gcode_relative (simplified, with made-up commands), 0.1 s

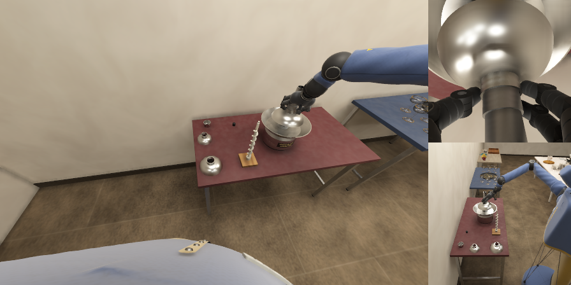R 945 -224 280, 62 1 -79, 14 98 12, 48, tips 0 -36 177, 15 37 178, -15 32 178. Base. Camera 133 16 768, 64 19 -74, 28 -96 -1

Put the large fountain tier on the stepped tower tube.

G91 G1 X-0.2 Y0.3 Z-2.2 A0.0 B0.0 C0.0 S32.9
